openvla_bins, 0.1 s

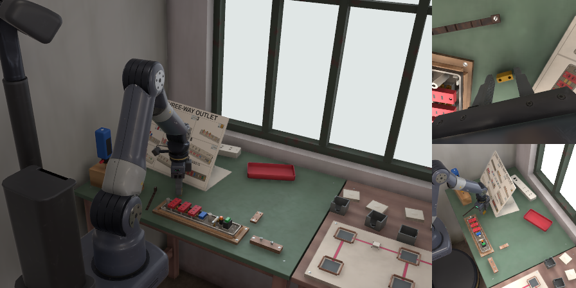R -134 160 1586, -3 89 45, -1 -45 90, 39. Base. Camera 882, 3 -89 -45

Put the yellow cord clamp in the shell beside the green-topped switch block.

128 128 128 128 128 128 90 128 128 128
